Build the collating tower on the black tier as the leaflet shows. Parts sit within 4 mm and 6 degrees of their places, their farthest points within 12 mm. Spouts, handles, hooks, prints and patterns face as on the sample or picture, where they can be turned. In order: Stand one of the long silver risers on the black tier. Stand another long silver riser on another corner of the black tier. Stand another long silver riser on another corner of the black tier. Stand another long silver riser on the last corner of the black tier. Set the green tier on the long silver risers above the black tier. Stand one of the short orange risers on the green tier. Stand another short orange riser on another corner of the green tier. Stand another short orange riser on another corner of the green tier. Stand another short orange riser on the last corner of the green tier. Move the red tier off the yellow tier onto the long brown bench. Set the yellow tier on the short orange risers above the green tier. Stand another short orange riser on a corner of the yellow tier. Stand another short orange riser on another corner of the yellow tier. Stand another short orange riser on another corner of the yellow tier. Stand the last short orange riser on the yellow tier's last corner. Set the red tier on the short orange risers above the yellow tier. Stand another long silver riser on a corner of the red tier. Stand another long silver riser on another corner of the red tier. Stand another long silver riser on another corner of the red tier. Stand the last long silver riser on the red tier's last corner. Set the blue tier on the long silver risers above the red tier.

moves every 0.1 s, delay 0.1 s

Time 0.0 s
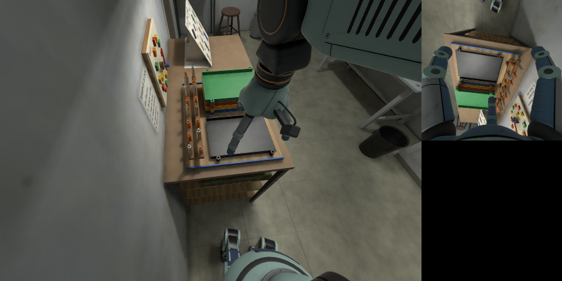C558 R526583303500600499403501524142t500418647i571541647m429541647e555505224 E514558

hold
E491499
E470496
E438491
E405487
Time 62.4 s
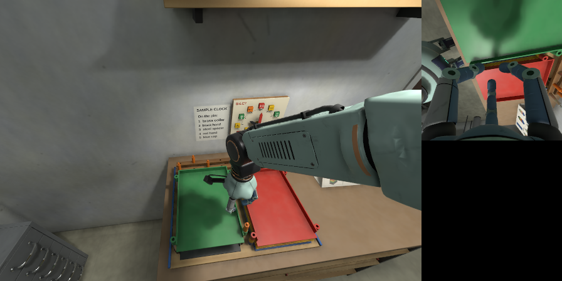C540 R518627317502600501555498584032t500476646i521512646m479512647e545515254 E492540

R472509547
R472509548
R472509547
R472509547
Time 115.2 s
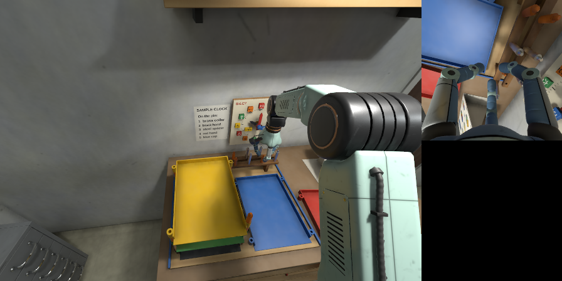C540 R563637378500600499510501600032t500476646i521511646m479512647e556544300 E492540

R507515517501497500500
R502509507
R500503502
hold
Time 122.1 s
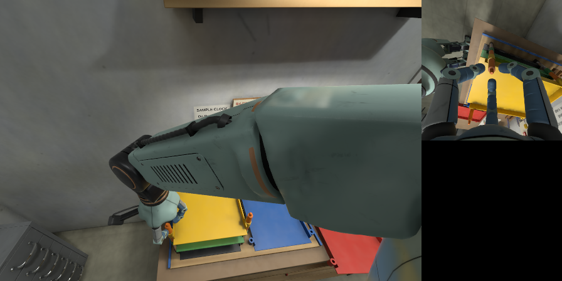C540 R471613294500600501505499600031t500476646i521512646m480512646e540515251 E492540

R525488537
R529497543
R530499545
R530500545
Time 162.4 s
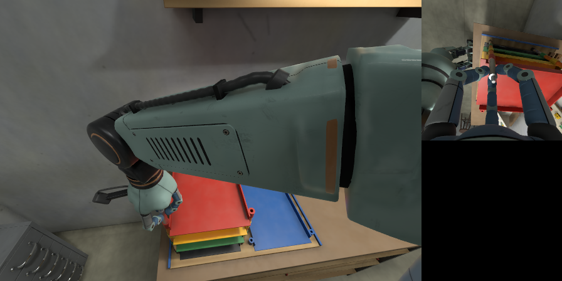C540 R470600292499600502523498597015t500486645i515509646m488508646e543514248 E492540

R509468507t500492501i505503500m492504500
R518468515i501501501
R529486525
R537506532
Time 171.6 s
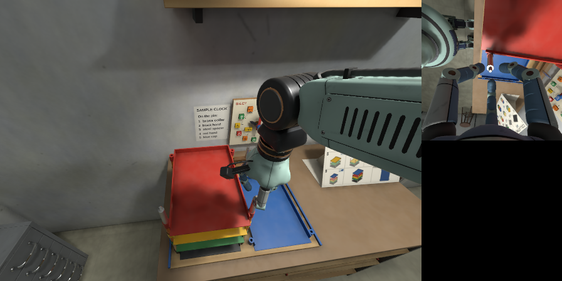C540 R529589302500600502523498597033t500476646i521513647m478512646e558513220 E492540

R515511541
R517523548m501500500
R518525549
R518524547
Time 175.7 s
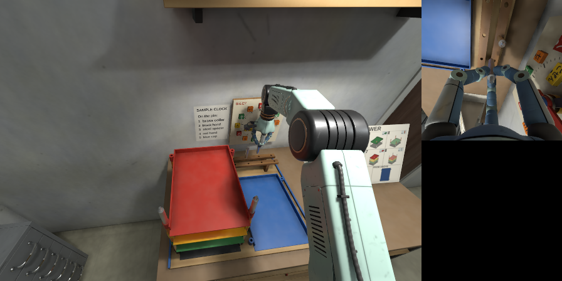C540 R556628389500600500523500597007t500488645i510506646m490506646e553548304 E492540

R468464475t500527481
R468464474
R468464474
R468464474
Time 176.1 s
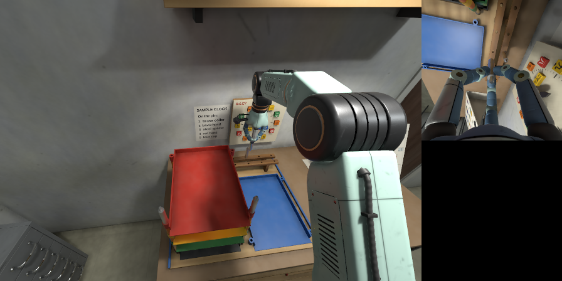C540 R542612378500600500523500597007t500488645i510506646m490506646e547536292 E492540

R468464474
R468464474
R469466475
R471469477
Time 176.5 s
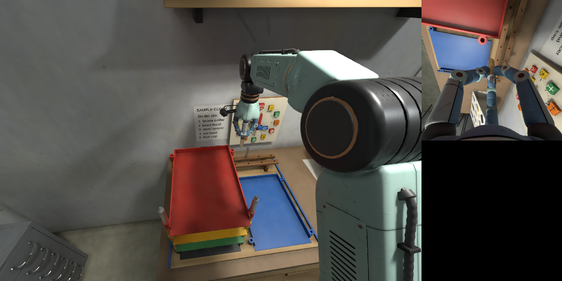C540 R528597367500600500523500597007t500488645i510506646m490506646e543528282 E492540

R478480482
R486493489
R493499495
hold
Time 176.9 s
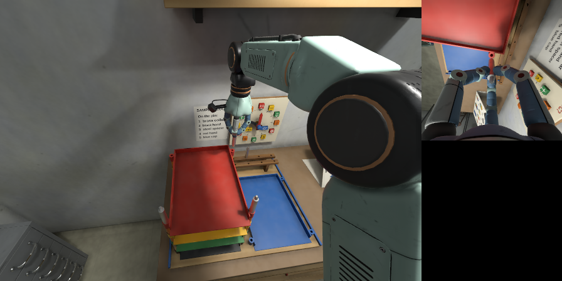C540 R521592361500600500523500597007t500488645i510506646m490506646e542525277 E492540

hold
hold
hold
R500508501501500500500
R500517501
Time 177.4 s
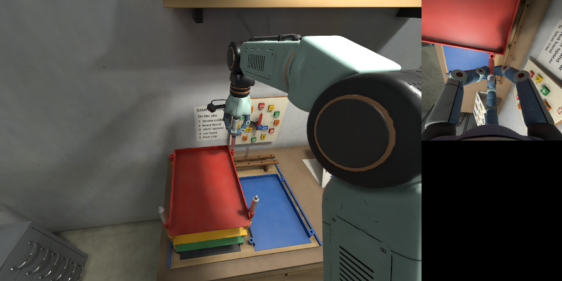C540 R521593361500600500523500597007t500488645i510506646m490506646e542525277 E492540

R500518501
R500515500
R500513500
R500512500
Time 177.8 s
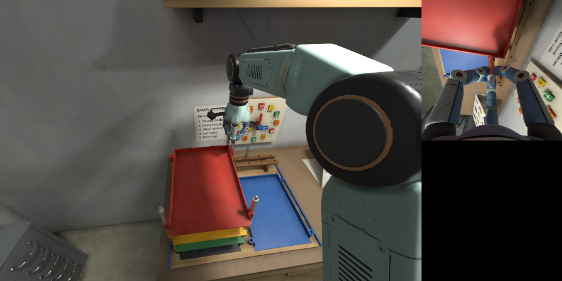C540 R521599362500600501523499597007t500488645i510506646m490506646e541525278 E492540

R500510500
hold
hold
R500505501t500514492i480488486m520489486
R500503501t500499500i499500500m501500500
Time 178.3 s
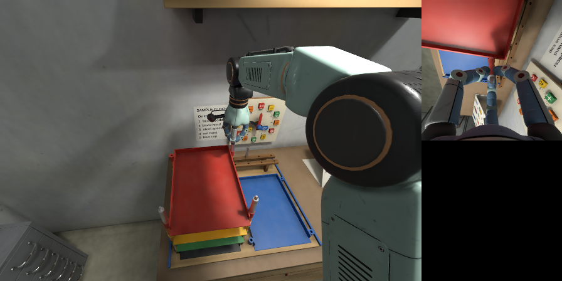C540 R521601362500600501523499597008t500488645i510506646m490506646e541525278 E492540

R500502500t500498500i502501500m498501500
R500499500t500497500i503502500m497502500
R500489500t500491500i509505499m491505499
R501476501t500489501i510506500m491506500
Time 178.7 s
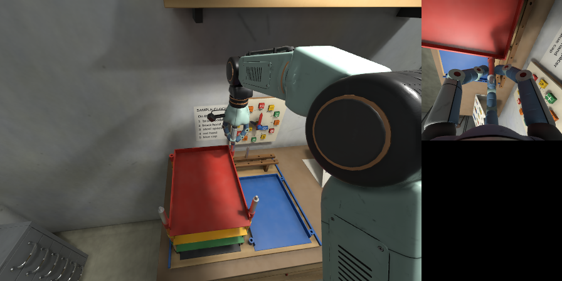C540 R521599361500600501523499597017t500483645i514508646m486508646e541525277 E492540

R503463504t500493501i507504500m493504500
R508462510t500498501i503502501m497502501
R516488520
R523518530
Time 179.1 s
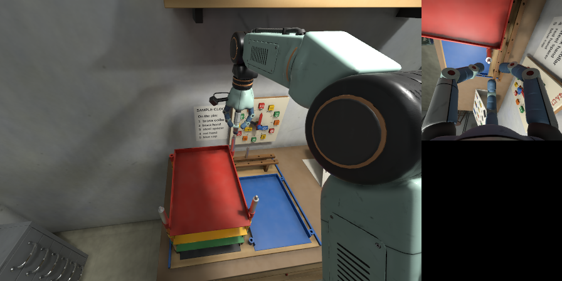C540 R525587366500600501523499597033t500476647i521512647m479512647e542527281 E492540

R524537531
R522543528
R520546526
R520546525
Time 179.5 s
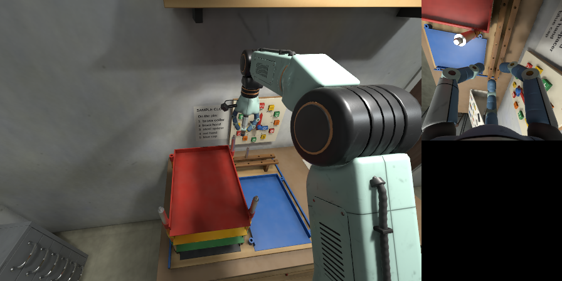C540 R535604379500600500523500597033t500476647i521512647m479512647e544536293 E492540

R520546524
R519546524
R519545524
R517543522500500500500
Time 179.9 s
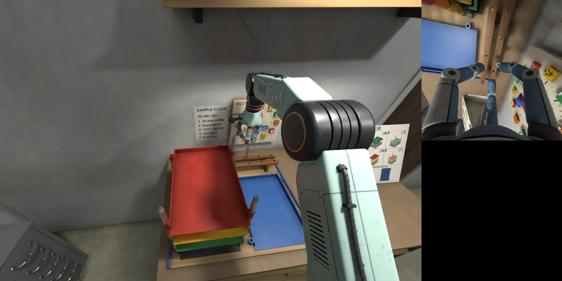C540 R543624389500600500523500597032t500476647i521512647m479512647e547547304 E492540

R513535516
R507525509
R502512503
hold
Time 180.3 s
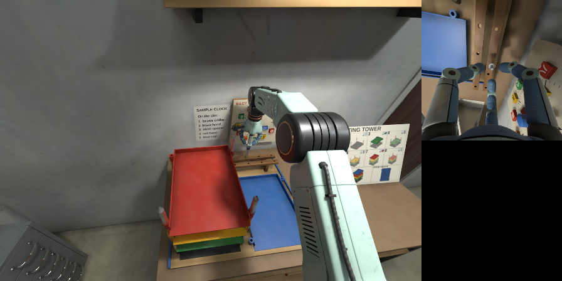C540 R547635394500600500523500597032t500476647i521512647m479512647e549555309 E492540

hold
R500500500
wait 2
R500509500t500505500i495497500m505497500
R500519500
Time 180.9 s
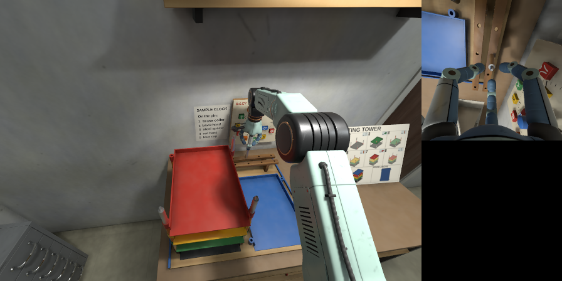C540 R547636394500600500523500597032t500476647i521512647m479512647e549555309 E492540

R500522500t500505500i495497500m505497500
R500518500t500505500i495497500m505497500
R500511499t500505500i495497500m505497500
Rt500505500i495497500m505497500
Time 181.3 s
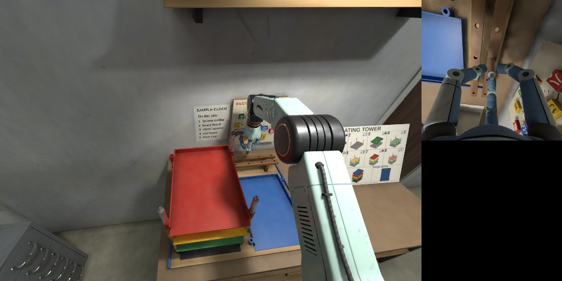C540 R547644394500600500523500597018t500483647i515509647m485509647e549557310 E492540

Rt500505500i495497500m505497500
Rt500505500m503498500
Rt500511494i485491490m515491490
R500498500t500522486i471483477m529483477
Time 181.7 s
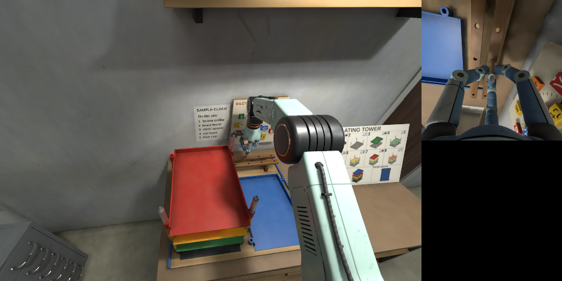C540 R547644393500600500523500597011t500487647i512507648m488507648e549557310 E492540

R500489501t500530477i463479463m537479463
R500477501t500529479i464480466m536480466
R500463500
R500452499i465479466
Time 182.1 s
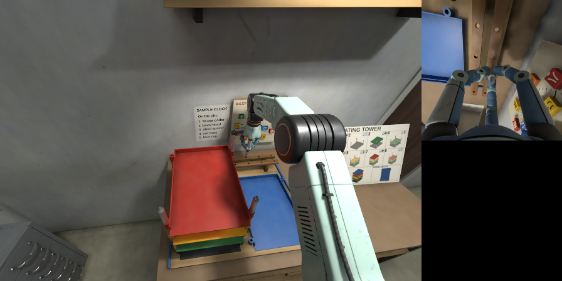C540 R547638394500600500523500597007t500489645i510506646m489506646e549554309 E492540

R500448499t500527480
R498447498
R494447494
R488450489
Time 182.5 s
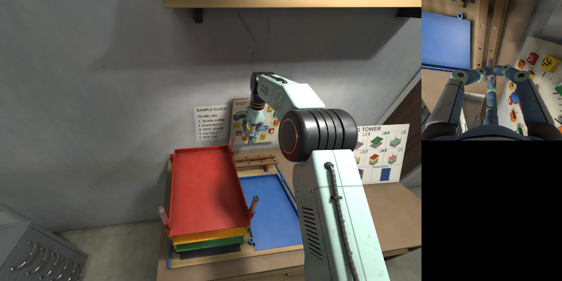C540 R546615393500600500523500597007t500489645i510506646m489506646e548549305 E492540

R481454482
R474460476
R469470470
R464478466
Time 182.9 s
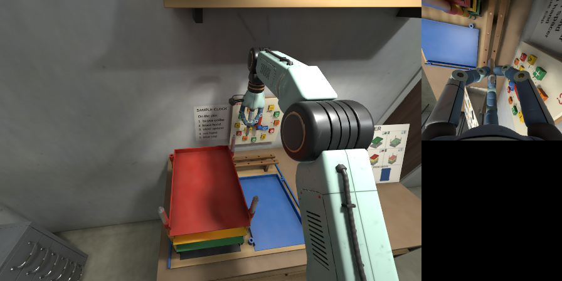C540 R537596384500600501523499597007t500489645i510506646m489506646e544539296 E492540

R461486465
R459491466
R456494469
R454495473
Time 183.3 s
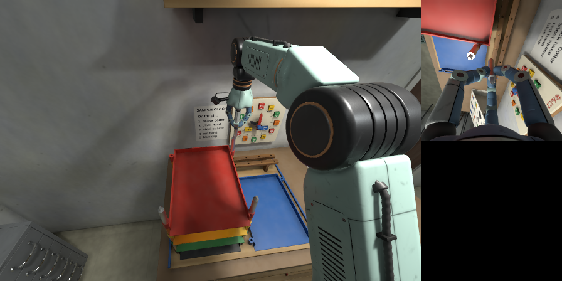C540 R520591370500600501523499597007t500489645i510506646m489506646e539530284 E492540

R451497478
R448498482
R447499486
R447499489
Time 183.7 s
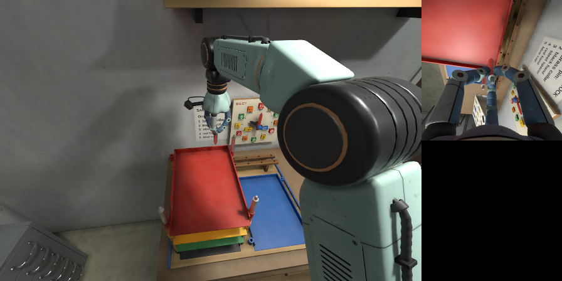C540 R499589361500600501523499597007t500489645i510506646m489506646e532529281 E492540

R446500491
R447500491
R448501491
R452501492
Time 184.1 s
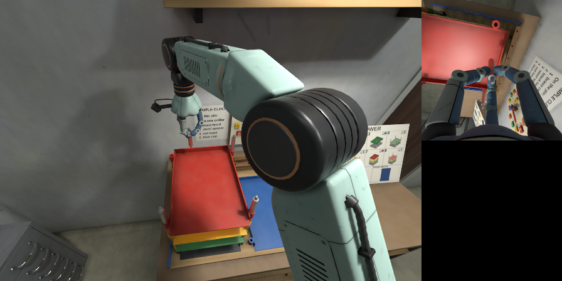C540 R475589356501600500523500597007t500489645i510506646m489506646e521535284 E492540

R465505494
R479509496
R491506499
hold
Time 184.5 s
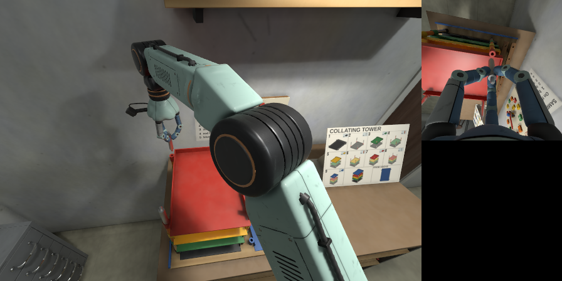C540 R462592354501600500523500597007t500489645i510506646m489506646e514540286 E492540

R500500500
hold
hold
hold
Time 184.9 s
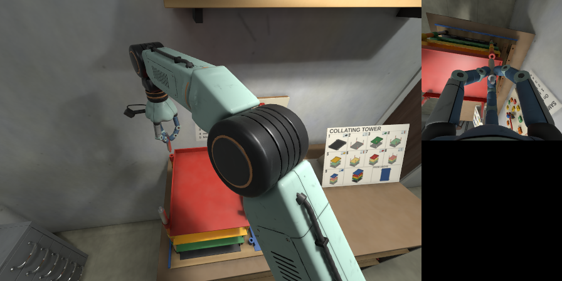C540 R462592354500600500523500597007t500489645i510506646m489506646e514540286 E492540

R501508501501500500500
R501516501503500500500
R500518500
R500515499
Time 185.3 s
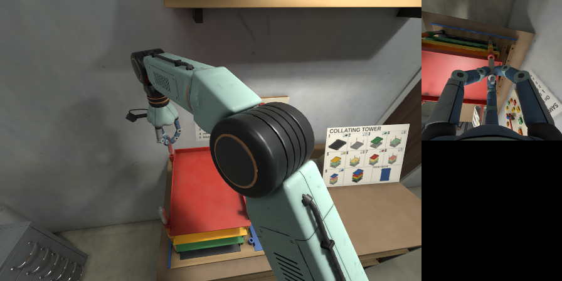C540 R462597354500600503523497597007t500489645i510506646m489506646e515538284 E492540

R500513500t500527482m536480466
R500512500
R500510500
hold
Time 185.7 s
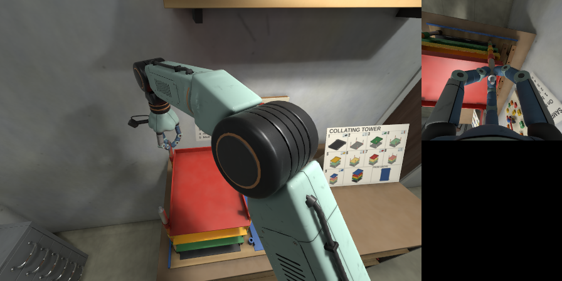C540 R462601354500600503523497597007t500489645i510506646m490506646e516538284 E492540

hold
R500504501500500499500t500514492i479488486m521489486
R500503501t500501500i499500500m501500500
R499502500t500498500i501501500m498501500
R500499500t500496500i503502500m497502500
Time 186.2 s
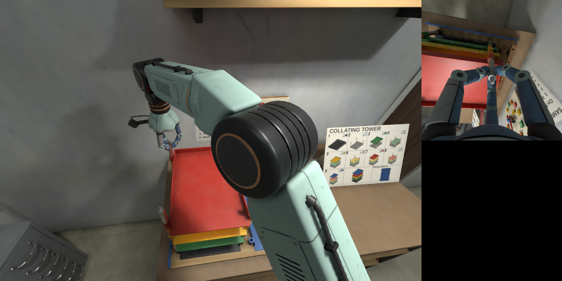C540 R462600354501600504523496597011t500487646i512507647m488507647e516538284 E492540

R500489501t500494500i505503500m495503500
R501477500t500493501i506503500m495503500
R505465499t500496501i504502500m497502500
R513460498499500501500
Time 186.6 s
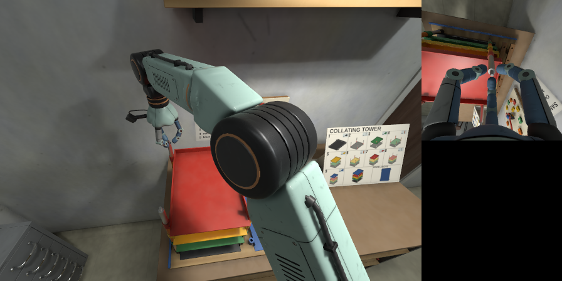C540 R463591354501600503523496597024t500480646i517510647m483510647e516538284 E492540

R530472497499501502500
R546490495499502503500
R555498493499502504500
R556499492498502504500
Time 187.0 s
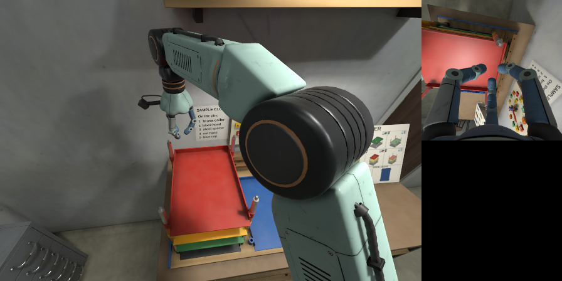C540 R480584352496600502525499597024t500480647i517510647m483510647e528528277 E492540

R555500493498502504500
R555502494499502504500
R555507494499502504500
R554512493499502503500
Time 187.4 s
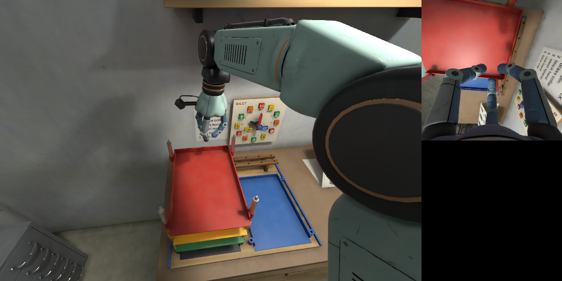C540 R504586349489599500528503596024t500480647i517510647m483510647e541520268 E492540

R551518494498502503500
R547524495498502503500
R546531495499501503500
R543535495499501502500
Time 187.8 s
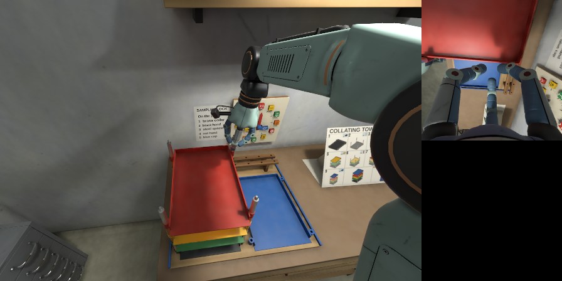C540 R525596346483599499530506595024t500480647i517510647m483510647e547518263 E492540

R541537495499502502500
R539538495499502502500
R539538495499501502500
R540539495499501502500
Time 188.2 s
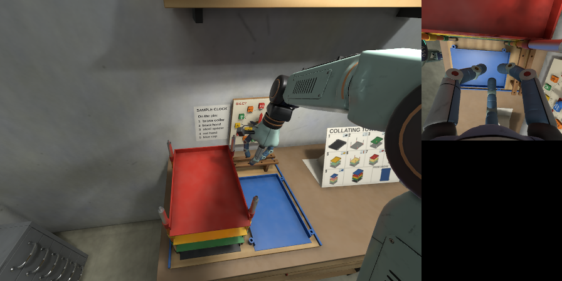C540 R542612344479598497532509594024t500480647i517510647m483510647e551519265 E492540

R540539496500501502500
R539539496500502502500
R538538495499502502500
R539539495499501502500
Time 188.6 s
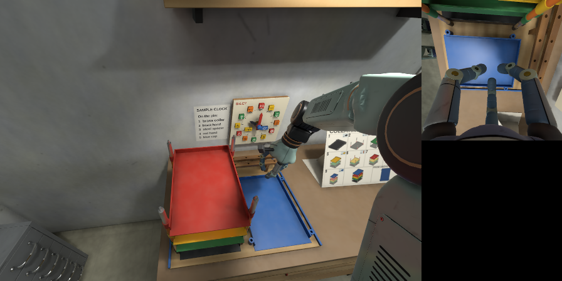C540 R559629342475597497534512594024t500480647i517510647m483510647e556522273 E492540

R539538495499501502500
R539538495499502502500
R540539495499502502500
R539538495500501502500
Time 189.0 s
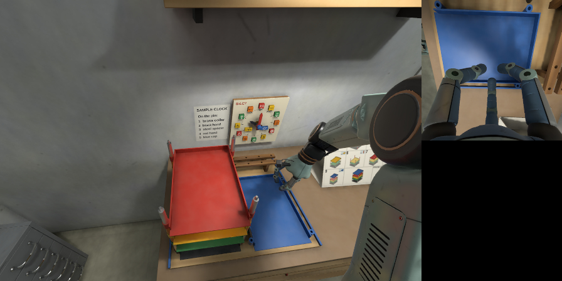C540 R576646340471596496535514593024t500480647i517510647m483510647e566529283 E492540

R538538495500501502500
R535536496499501502500
R525530497499501502500
R514522498
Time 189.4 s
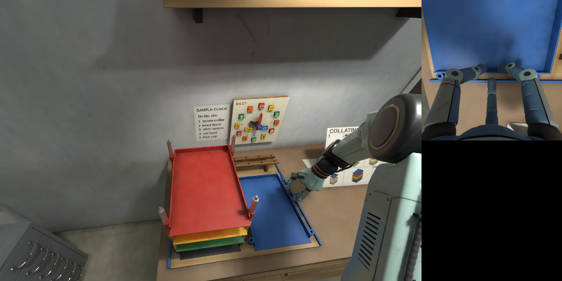C540 R590661338466594495535517592024t500480647i517510647m483510647e577539291 E492540

R505512499
R501503500
hold
hold
hold
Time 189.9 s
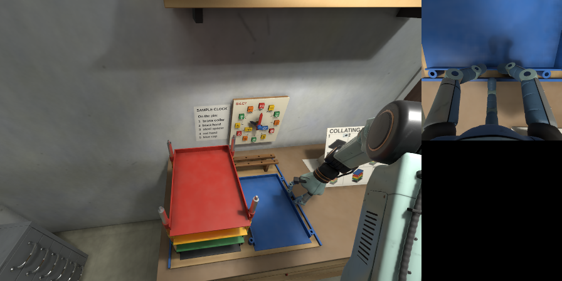C540 R591664338467594496536517592024t500480647i517510647m483510647e579541292 E492540

R497508504
R495516507
R496519505
R498518502500501500500
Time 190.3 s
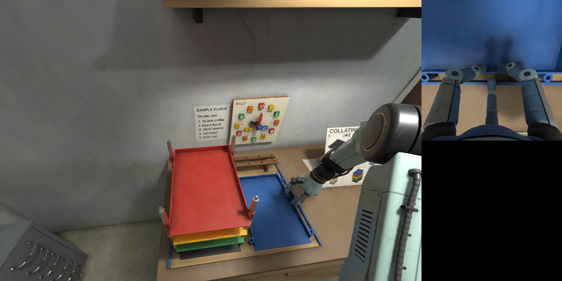C540 R590669339467594496536517592024t500480647i517510647m483510647e579544295 E492540

R500512500
R500506499500500500500m495503503
Rm491505504
Rm489505505
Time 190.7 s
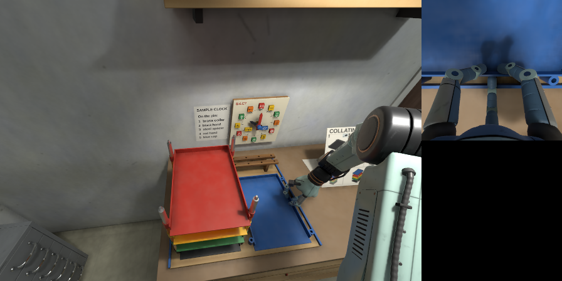C540 R590671340468595496536516592019t500480647i517510647m490506643e580545296 E492540

Rt500505500i496497500m495502505
Rm497501504
Rt500505500i496497500m498501503
Rt500506500i495497500m500500503
Rt500506500i495498500m495502503
